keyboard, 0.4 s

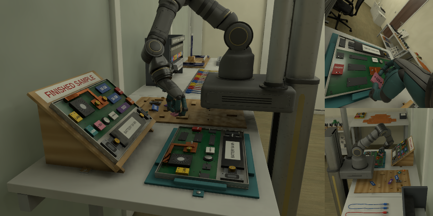R 42 273 795, 4 100 2, 53 0 -85, 12, tips 14 22 91, 15 56 92, 6 38 53. Base. Camera 1124, 0 30 95, 100 1 0

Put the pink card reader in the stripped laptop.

> d36 f12 s103 i1 q24 l1 x12
